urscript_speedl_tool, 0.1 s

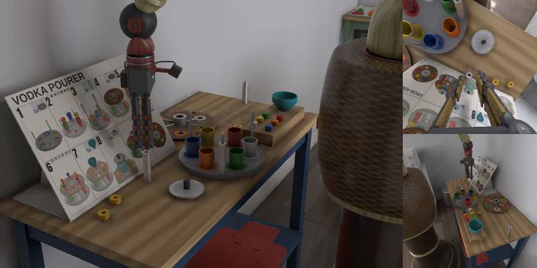R -139 503 1112, 0 100 0, -4 0 -100, 32. Camera 1448, 0 41 91, 100 1 0

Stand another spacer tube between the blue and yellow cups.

speedl(in_tool([-0.003, -0.014, 0.057, 0.00, 0.00, 0.00]), a=5)
rq_move(194)
